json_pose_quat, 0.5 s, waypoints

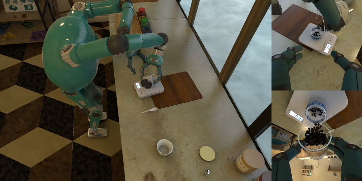R 450 -346 125, -32 -53 -78, 87 -50 -2, 62, tips 0 -43 145, 12 37 146, -12 36 146. L 411 -234 108, 38 -50 -78, -80 -60 0, 78, tips 0 48 146, 12 -46 147, -12 -47 146. Base. Camera 283 -1107 983, 7 62 -78, 99 -10 1
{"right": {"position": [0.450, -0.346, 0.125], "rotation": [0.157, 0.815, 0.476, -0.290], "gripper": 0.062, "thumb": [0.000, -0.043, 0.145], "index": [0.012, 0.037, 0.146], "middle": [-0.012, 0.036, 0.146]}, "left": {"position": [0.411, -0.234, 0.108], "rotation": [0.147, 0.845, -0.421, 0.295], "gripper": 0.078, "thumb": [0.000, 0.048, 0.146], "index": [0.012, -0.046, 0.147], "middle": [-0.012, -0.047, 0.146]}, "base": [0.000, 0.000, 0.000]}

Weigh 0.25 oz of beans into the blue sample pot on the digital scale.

{"right": {"position": [0.454, -0.341, 0.130], "rotation": [0.194, 0.788, 0.459, -0.362], "gripper": 0.048, "thumb": [0.000, -0.004, 0.133], "index": [0.012, 0.004, 0.137], "middle": [-0.012, 0.004, 0.137]}, "left": {"thumb": [0.000, 0.049, 0.146], "index": [0.012, -0.047, 0.147], "middle": [-0.012, -0.046, 0.147]}}
